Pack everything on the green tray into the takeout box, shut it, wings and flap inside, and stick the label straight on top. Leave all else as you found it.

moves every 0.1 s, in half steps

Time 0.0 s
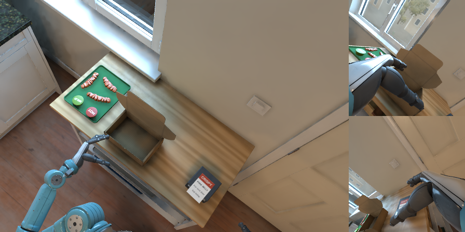C564 R591769255437517576577504563096t515488623i521606624m504606625e571802151 L469782338597519512512499401096t515512623i521394624m504394625e406781239

hold
R500494500e505490493 L500496500
R498482499e511470484 L500484500e507498497
R498468499e514450476 L498468499e508492499
R498456499e516438477 L498456499e504480501
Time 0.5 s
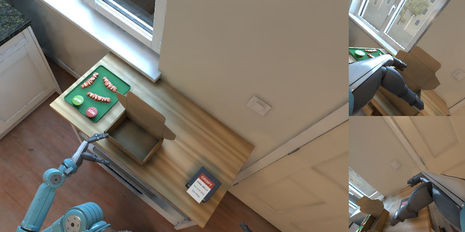C564 R591764255437517576577503563096t515488623i521606624m504606625e573796148 L469777338597519512512500401096t515512623i521394624m504394625e407780239

R500446500e518434481 L500448500e496468502
R500450500e512440486 L500450500e495466504
R500458500e505446489 L500458500e496468502
R500462500e502448490 L500460500e499468502
R500460500e504446491 L500458500e499466502
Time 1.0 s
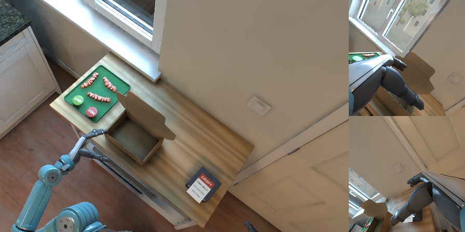C564 R591751255437517576577504563096t515488623i521606624m504606625e576780145 L469765338597519512512499401096t515512623i521394624m504394625e406771239

R500456500e504446491 L500456500e496464502
R502458501e503448492 L502458501e498466503
R503462500e503448492 L502460501e499466502
R503464500e502446490 L500462500e500466500
R500470500e501448488 L500470500e504468498
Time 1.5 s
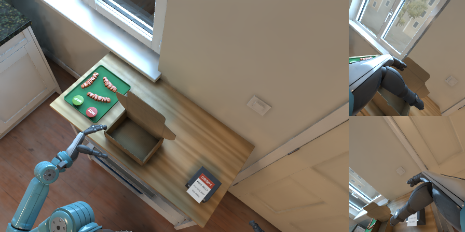C564 R591740255437517576577503564096t515488623i521606624m504606625e577766142 L469754338597519512512499401096t515512623i521394624m504394625e405762240

R500482500e501462491 L500482500e507480497
Re502482494
hold
hold
hold
L500500500
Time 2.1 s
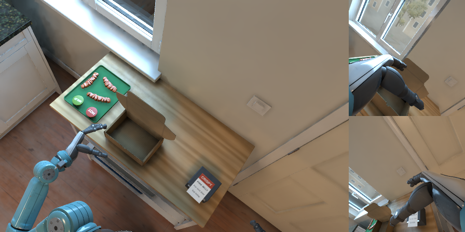C564 R591739255437517576577504563096t515488623i521606624m504606625e577761141 L469753338597519512512499401096t515512623i521394624m504394625e406760240

B500502500
B501509502
B501520504
B502531505
B503540506
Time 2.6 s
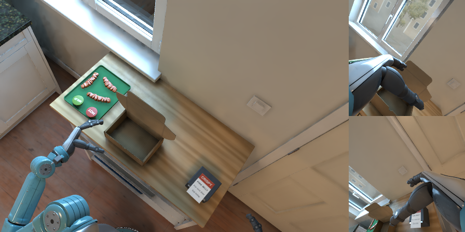C564 R587739262436516575577503564096t515488623i521606624m504606625e574761149 L464752344597519513513500401096t515512623i521394624m504394625e402760246

B503548508
B504555510
B504560510
B504563511
B504565511
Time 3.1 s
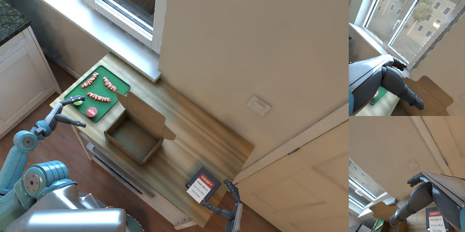C564 R569739293433517573574504567096t515488623i521606624m504606625e560761178 L443753370597519517517499401096t515512623i521394624m504394625e384760269

B504566511
B504565511
B504562511
B504557510
B503551509
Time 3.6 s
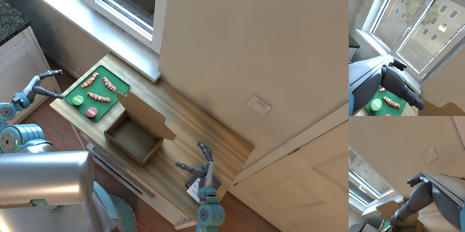C564 R547739326430517570571504570096t515488623i521606624m504606625e543761212 L418753399596519521521499402096t515512623i521394624m504394625e364760295

B503543507
B503535506
B502525504
B501515503
hold
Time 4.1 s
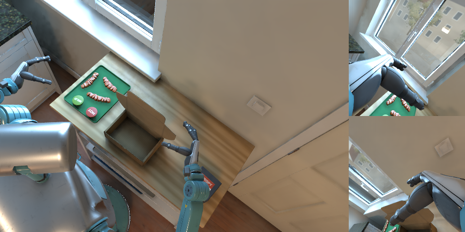C564 R535739343429517568570504571096t515488623i521606624m504606625e534761228 L405753412596519522523499403096t515512623i521394624m504394625e353760307

hold
hold
hold
hold
R502510494498498489500t500503501i500497501m500497500 L502508501504506505500t500497501i500503501m500503500
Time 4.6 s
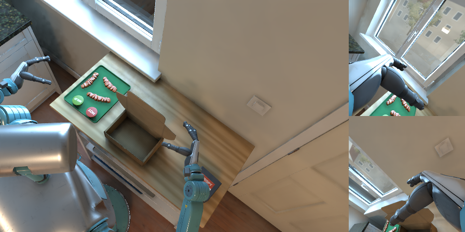C564 R536739342429517568570504572096t515488623i521606624m504606625e534761228 L405753412596519523523499403096t515512623i521394624m504394625e353760307

R507520483494494477500t500508501i500492501m500491500 L506514502509512509500t500492501i500508501m500509500
R509528477492492470500t500512501i500489501m500488500 L511522505514520515500t500488501i500511501m500512500
R507530476490490466500t500512500i500488500m500488500 L513530506518524520500t500488500i500512500m500512500
R507534473489490463500t500511500i500489500m500488500 L513534506520526521500t500497500i500501500m500501500
R507534473490490462500t500512500i500489500m500488500 L514532505518526520500t500486501i500509501m500505500
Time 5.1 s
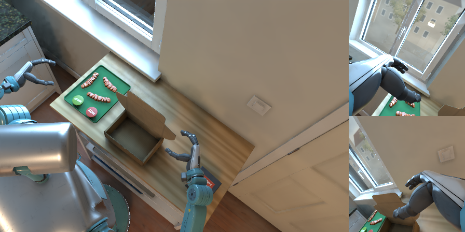C564 R537747336432541561564491576072t515503624i521590626m504591625e536757223 L408759412595530509505514401076t515499624i521408626m504407625e354764314

R508534471492490463500t500514500i500489500m500488500 L514532505518526520500t500497500i500503500
R509536472491492464500t500512500i500489500m500488500 L514532505520528521500t500489500i500506500
R508538471489492463500t500503500i500498500m500499500 L514532505520528521500t500503499i500497499
R506540470489490463500t501512498i500492499m500496499 L514534505520526521500i500499500
R508542467489490463500t500502500i500496500m500497500 L514532505520526521500
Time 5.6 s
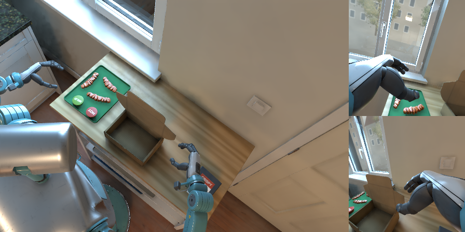C564 R540758328446567551551478583046t515517624i521578625m504579625e536752216 L411769413588547493476530408068t515493624i521410626m504410625e353767325

R508544467491490464500i500498500m500499500 L514532505520526521500
R508550464491490464500t500509499i500492499m500495500 L515532506520526521500
R510552461491490464500t500499500i500499500m500498500 L515532503518526520500
R510552461491492467500t500498500i500501500 L513528502516524519500
R508550464493492471500e510446465 L510526502515520518500
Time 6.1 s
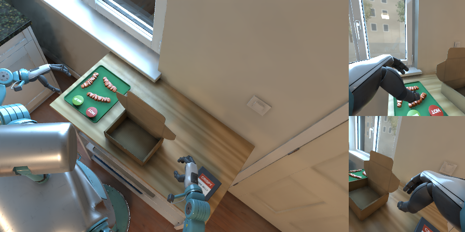C564 R543772318467585541536471589036t515521624i521572625m504574625e534748207 L415778414575564483450538423069t515495624i521411626m504411625e352767335

R507548469494494474500e532404469 L510522502514518515500
R511546466493496478500e535396478 L510520502511516512500
R511546464494496481500e522420486 L509518501509514511500
R509546462495496482500e509450491 L508518503509514511500
R508546464494496484500e501472491 L509520501512516514500
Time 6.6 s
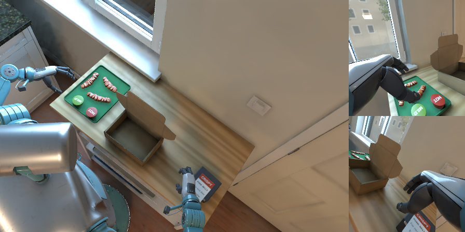C564 R546785309484592536525469592040t515519624i521574625m504574625e540727202 L417784414564574480434539435069t515495624i521411626m504411625e352766342

R507548466494496484500e499486494 L513526502516522516500
R507540473496496488500 L515530503519526518500
R503522485497498493500 L515532503520526521500
R502510494 L514534500520526521500
L514532500520526521500
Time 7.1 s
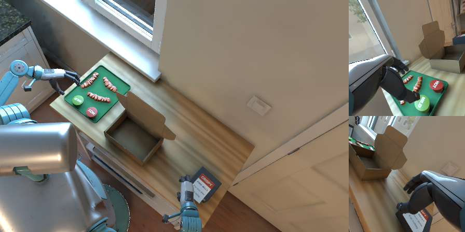C564 R548793303492594532520470593040t515519624i521574625m504574625e539725200 L420792414546587481416535459069t515495624i521411626m504411625e352765350

R500500500 L514532500520526521500
L513534502520526521500
L513534502520526521500
L514534500520528521500
L513534499520528521500
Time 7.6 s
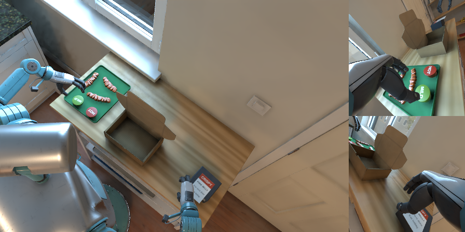C564 R548793303492594532520470593040t515519624i521574625m504574625e539725200 L423802415524596489403522487069t515495624i521411626m504411625e353763359

L510534500519526518500
L508530499517522517500
L506522499512516514500
L503514500507510507500
L501508498504506505500
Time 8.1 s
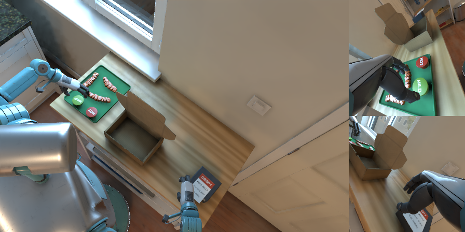C564 R548793303492594532520470593040t515519624i521574625m504574625e539725200 L424809415510600498401510507069t515495624i521411626m504411625e354761364

hold
L500500500
hold
hold
L497522498
L495544497
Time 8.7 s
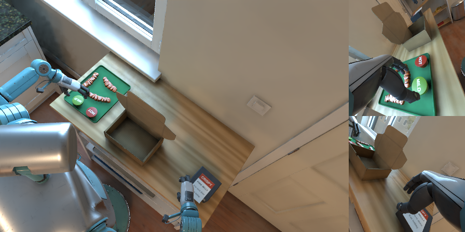C564 R548793303492594532520470593040t515519624i521574625m504574625e539725200 L424811415508600499401508508069t515495624i521411626m504411625e354761364

L495550497
L498540499
L500534500
L500530500
L500520500
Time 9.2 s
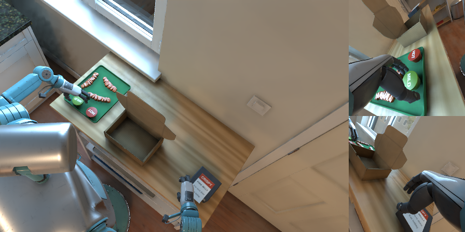C564 R548793303492594532520470593040t515519624i521574625m504574625e539725200 L423822415508600499401509508069t515495624i521411626m504411625e356765362

hold
L500500500
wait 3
Lt500493500i500503499m500506500
Lt500488500i500509499m500511500
Lt500487500i500511500m500512500
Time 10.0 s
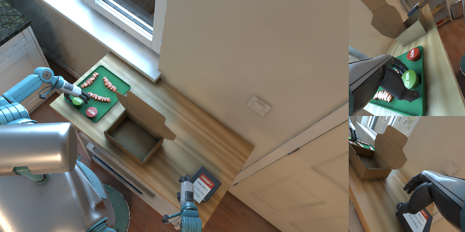C564 R548793303492594532520470593040t515519624i521574625m504574625e539725200 L423823414508600499401508508059t515490624i521415625m504416625e357765362

Lt500489500i500513500m500512500
Lt500500501i500501500m500501500
Lt500495499i500503499m500500499
Lt501487498i500506499m500500499
Lt501484497i500510499m500504499
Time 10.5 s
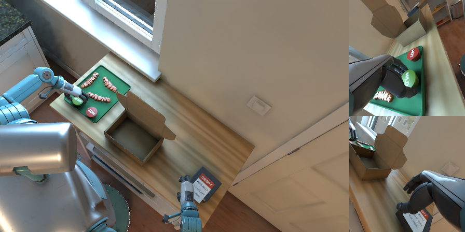C564 R548793303492594532520470593040t515519624i521574625m504574625e539725200 L423823414508600499401508508044t515482624i521422625m504423625e357765362

L500496500
L500490500t501485497i499513498m500507499
L500480500
L500468500t501484497
L500462500
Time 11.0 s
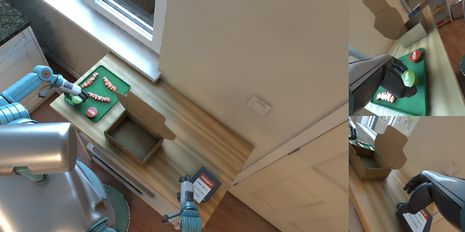C564 R548793303492594532520470593040t515519624i521574625m504574625e539725200 L423819415508600499401508508042t515481624i521424625m504425625e355764363

L500464500
L500474500
L500486500
L500494500
hold
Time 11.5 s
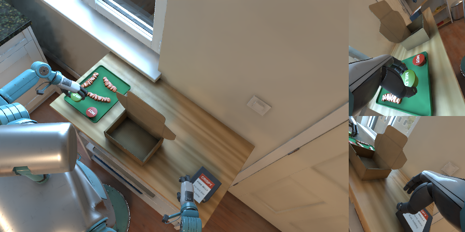C564 R548793303492594532520470593040t515519624i521574625m504574625e539725200 L423813415508600499401508508042t515481624i521424625m504425625e354762363

hold
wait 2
L525484486497490500500
L552468471493480503500
L576464458492476504500
L588468451492476504500
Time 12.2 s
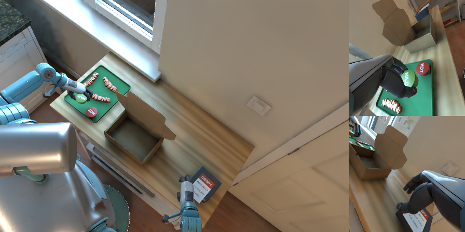C564 R548793303492594532520470593040t515519624i521574625m504574625e539725200 L433808409506600496400506496042t515481624i521424625m504425625e355763363

L595470447492478504500
L595472444493478503500e554538506
L596476443495478504500e566544500
L596480440495478504500e576546497
L592484438498478503500e583546490
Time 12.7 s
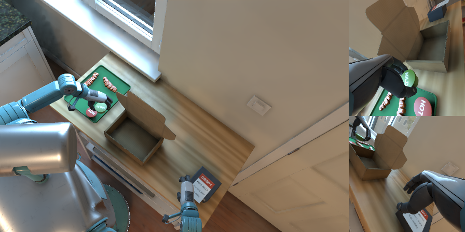C564 R548793303492594532520470593040t515519624i521574625m504574625e539725200 L458801394503600492403501476041t515481624i521424625m504425625e370773364

L592490435499478502500e589546477
L590496434502476501500e594544463
L590504434503474502500
L589512433504472501500
L587520431506470499500e575516459
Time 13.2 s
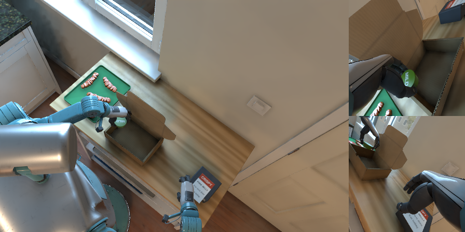C564 R548793303492594532520470593040t515519624i521574625m504574625e539725200 L482801376503600494411500454041t515481624i521424625m504425625e395783354

L586530433508468499500e564506481
L583538436508466499500e565500494
L581544440509464497500e569498495
L577548446509464497500e573494490
L559546461508468496500e560494476
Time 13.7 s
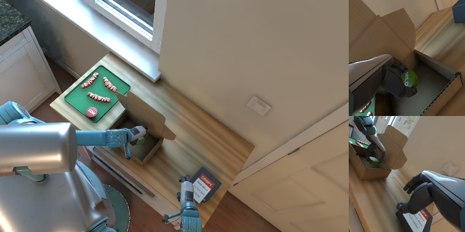C564 R548793303492594532520470593040t515519624i521574625m504574625e539725200 L504812360504600503430505429041t515481624i521424625m504425625e414783350

L538542473506472495500e543498467
L518538485504484498500
L505534496501494498500
L500528500
L499520502
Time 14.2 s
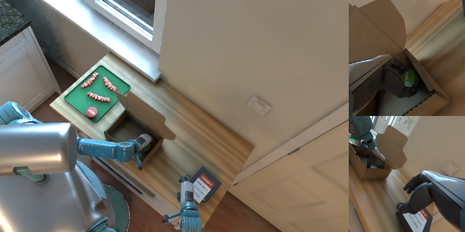C564 R548793303492594532520470593040t515519624i521574625m504574625e539725200 L509821356506600507440509420041t515481624i521424625m504425625e419783345

L500510500
hold
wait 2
Lt501492499i500506500m500503500
Lt500501500i500501500m500501500
Li500499500m500499500
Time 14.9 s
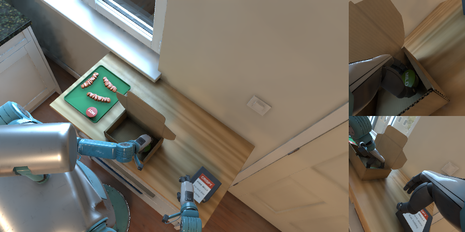C564 R548793303492594532520470593040t515519624i521574625m504574625e539725200 L509822356506600507440509420043t515482624i521423625m504425625e419783345

Lt500501500i500499500m500498500
Lt500501500i500498500m500497500
Lt500502500i500497500m500497500
Lt500509500i500491500m500492500
Lt500511500i500489500m500490500
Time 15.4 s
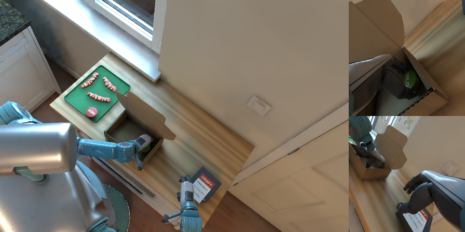C564 R548793303492594532520470593040t515519624i521574625m504574625e539725200 L509822356506600507440509420057t515488624i521416625m504418625e419783345

Li500493500
Lt500504500i500498500
hold
hold
L496490502502498497500
L490472508504494488500
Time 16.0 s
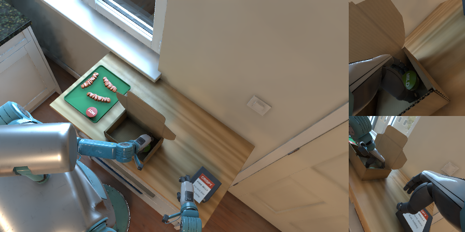C564 R548793303492594532520470593040t515519624i521574625m504574625e539725200 L509822356507599508441510420068t515495624i521411625m504412625e419784345

L477452518505492482500
L458436532509490480500
L441432542511490481500e436502529
L428438550509490484500e430496544
L421450557507492493500e428492547
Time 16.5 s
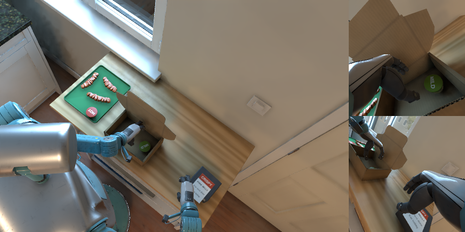C564 R548793303492594532520470593040t515519624i521574625m504574625e539725200 L498806366523596516451525417068t515495624i521411625m504412625e404784351

L417462559504494501500e429488543
L415472563504496505500e426482543
L415482565504498505500e419474546
L414496567504500505500e410464545
L413510566503500507500e404454543
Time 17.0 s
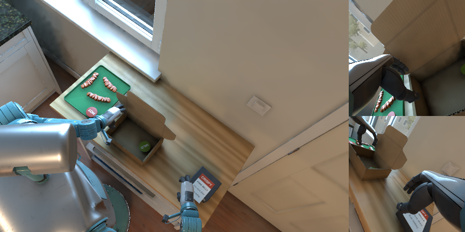C564 R548793303492594532520470593040t515519624i521574625m504574625e539725200 L475799383520596520452527417068t515495624i521411625m504412625e383778363

L412522560503502507500e403444542
L411532555501502508500e405434538
L408536548495504511500
L404532543488506514500
L418524530484504516500
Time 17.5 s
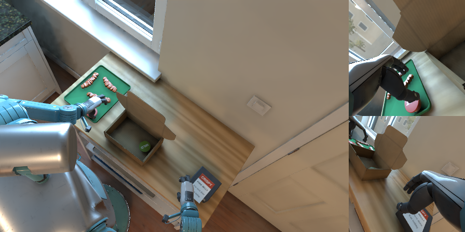C564 R548793303492594532520470593040t515519624i521574625m504574625e539725200 L450807397512598516447520418068t515495624i521411625m504412625e358759374

L446514518485504514500
L472506509489502509500
L485502504494502505500
L494502501498500503500
hold
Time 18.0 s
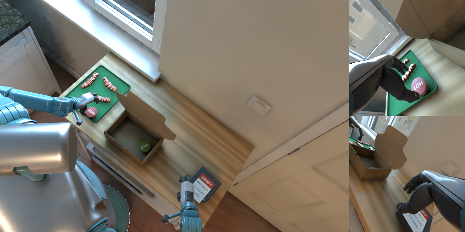C564 R548793303492594532520470593040t515519624i521574625m504574625e539725200 L442809399505600507444509417068t515495624i521411625m504412625e353749380

hold
hold
hold
L500522500t500501500i500499500m500498500
L500544500
L500548500
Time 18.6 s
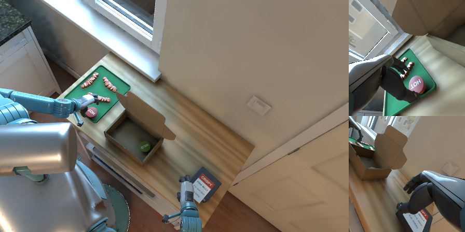C564 R548793303492594532520470593040t515519624i521574625m504574625e539725200 L442814399505600507444509417070t515495624i521411625m504411625e354752378

L500540500
L500534500
L500530500
L500518500
hold
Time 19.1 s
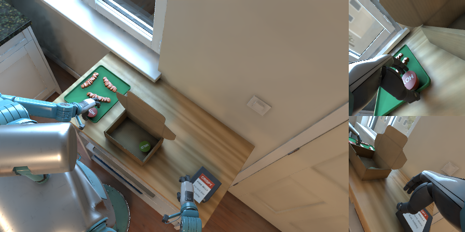C564 R548793303492594532520470593040t515519624i521574625m504574625e539725200 L442822399505600507444509417070t515496624i521411625m504410625e355756374

hold
hold
Lt500494500i500506500m500506500
Lt500489500i500511500m500511500
Lt500488500i500512500m500512500
Lt500501500i500512500m500512500
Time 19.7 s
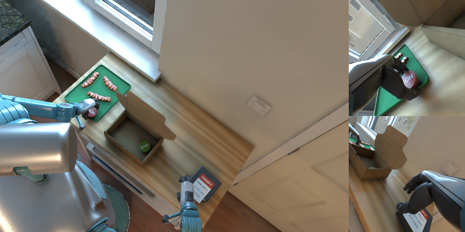C564 R548793303492594532520470593040t515519624i521574625m504574625e539725200 L442822399505600507444509417050t515487625i521422625m504422625e355756374

Lt500501500i499500500m500499500
Lt501495500i499500500m500497500
Lt501487499i500504499m500498499
Lt501481497i500511498m501506498
Li500511498m501506499
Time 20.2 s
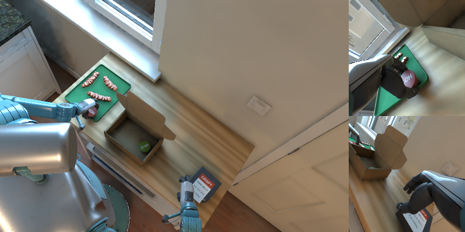C564 R548793303492594532520470593040t515519624i521574625m504574625e539725200 L442822399505600507444509417044t515483624i521424625m504424624e355756374

Lt501484497i499513498m500507499
L499498502t501484497
L499492502
L498482499e497484515
L500470500e495478521
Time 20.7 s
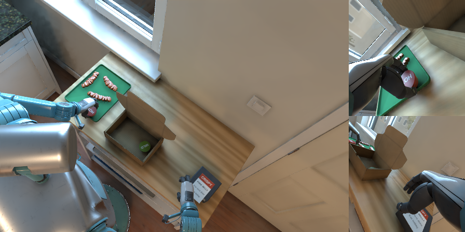C564 R548793303492594532520470593040t515519624i521574625m504574625e539725200 L442820399505600507444509417042t515482624i521425625m504426624e355755375

L500462500e495478518
L500464500e494482513
L500472500500502500500
L500484500
hold
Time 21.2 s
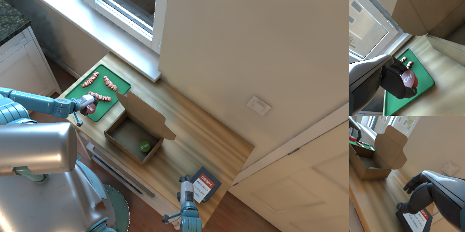C564 R548793303492594532520470593040t515519624i521574625m504574625e539725200 L442813399505600507444509418042t515482624i521425625m504425624e354750379

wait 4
L503500500
hold
hold
hold
L511494498509498494500
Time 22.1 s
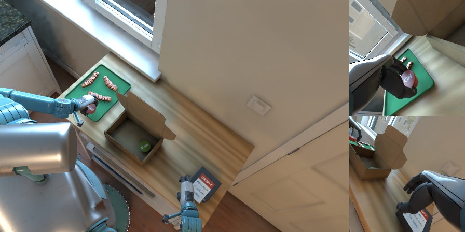C564 R548793303492594532520470593040t515519624i521574625m504574625e539725200 L442813399505600507444509418042t515482624i521425625m504425624e354750379

L528488495518496485500
L554480486523496482500
L574470481525496481500
L587462473521496483500
L590458465513498485500
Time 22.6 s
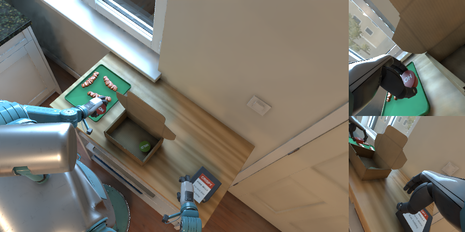C564 R548793303492594532520470593040t515519624i521574625m504574625e539725200 L458806396519595526450532420042t515482624i521425625m504425624e362767368

L589460457505500489500e581560471
L584466449500502493500e587554473
L584478442497502493500e588548469
L583490436495504497500e588540464
L581502432492506497500e584530461
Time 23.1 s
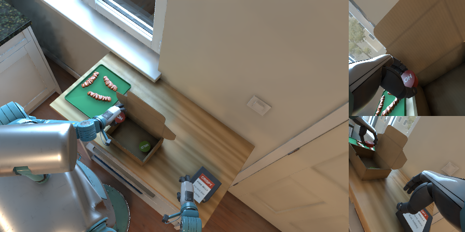C564 R548793303492594532520470593040t515519624i521574625m504574625e539725200 L481799382525593526451536420042t515482624i521425625m504425624e385781359

L580514431491506499500e579522460
L579522433489506502500e581516461
L580526434487506508500e585508479
L576532436484506516500e593500492
L569536443484506523500e595494486
